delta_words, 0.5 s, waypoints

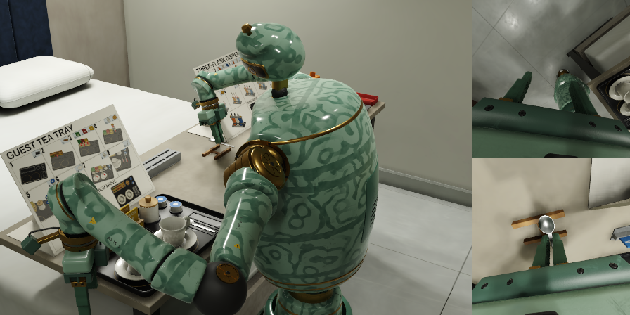R -57 855 1907, 25 96 -15, 54 -1 84, 8. L -273 705 858, 0 100 0, -7 0 100, 70. Base. Camera 903, 0 44 90, 100 0 0

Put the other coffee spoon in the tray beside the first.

R left 11 up 18 near 181 tipaway 0 close 8 L right 0 B500500500
